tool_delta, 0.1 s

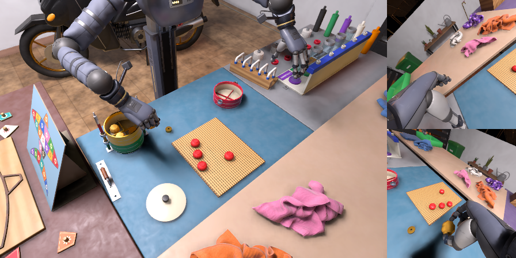R -148 635 569, 12 97 22, 89 -1 -46, 20, tips 15 21 124, 15 69 125, 7 44 66, -10 41 59, -22 40 54. L 341 525 748, 0 100 0, -56 0 83, 96, tips 15 12 123, 21 -106 124, 4 -106 125, -13 -107 122, -28 -104 102. Base. Camera 818, 1 76 65, 100 -1 0

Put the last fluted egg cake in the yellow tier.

R504447501504501489485t500506499i501494499m500500500r500500500l501500500 L500500500500500500500 B500500500
